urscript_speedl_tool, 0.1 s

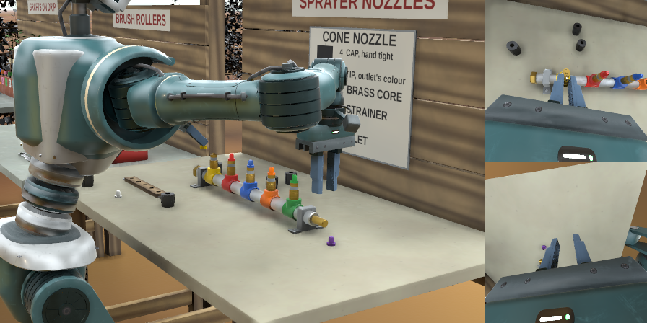R 156 330 1309, 0 100 1, -79 0 -62, 28. L -111 357 1917, 65 70 29, 40 1 -92, 11. Base. Camera 499, 0 21 98, 100 0 0

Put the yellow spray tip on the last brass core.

speedl(in_tool([0.000, 0.000, 0.000, 0.00, 0.00, 0.00]), a=5) # right
rq_move(190) # right
speedl(in_tool([0.000, 0.000, 0.000, 0.00, 0.00, 0.00]), a=5) # left
rq_move(255) # left
set_base([0.000, 0.000, 0.00])
